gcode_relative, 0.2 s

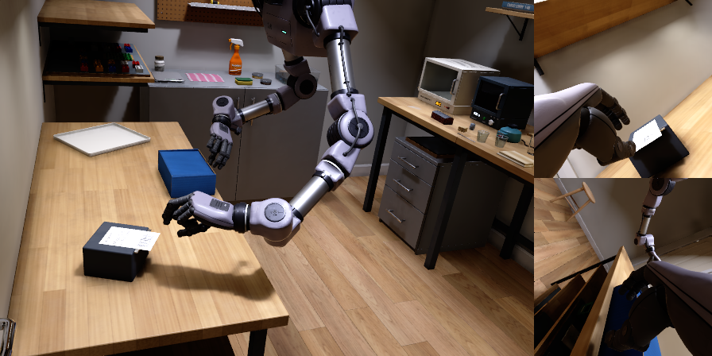R 246 -19 872, 46 30 -84, -9 95 29, 60, tips 15 9 124, 24 84 125, 5 84 125, -11 40 66, -27 38 59. L 467 488 946, 66 -31 -68, -62 29 -73, 26, tips 15 -26 124, 22 -67 125, 5 -67 125, -11 -40 66, -27 -38 59. Base. Camera 652 1407 1485, -36 -84 -40, -93 34 11

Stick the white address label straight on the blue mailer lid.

T1 G91 G1 X0.8 Y-5.4 Z15.8 A1.5 B2.4 C0.0 S53.7
T1 M100 (thumb) 0.0 5.5 0.0
T1 M100 (index) 0.5 -1.9 0.0
T1 M100 (middle) 0.0 -1.5 0.0
T2 G91 G1 X15.3 Y-7.5 Z-26.7 A0.0 B0.0 C0.0 S24.7
T2 M100 (thumb) -0.1 -1.3 0.0
T2 M100 (index) 0.3 1.2 0.0
